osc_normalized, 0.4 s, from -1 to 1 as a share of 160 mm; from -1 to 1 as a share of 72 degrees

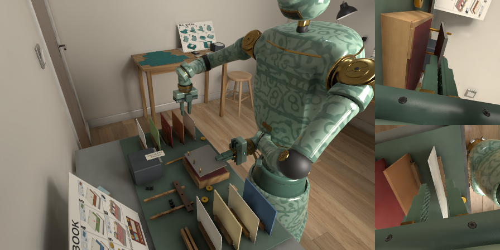R 405 -300 125, 0 0 -100, -100 0 0, 26. L 408 28 76, 99 -1 -11, 11 0 99, 3. Base. Camera 799 627 699, -33 -77 -54, -91 41 -2

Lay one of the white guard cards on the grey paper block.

[-0.003, 0.002, -0.054, 0.000, 0.003, -0.004, 1.00, 0.004, -0.001, -0.057, 0.004, 0.045, 0.000, 0.75, 0.000, 0.000, 0.000]
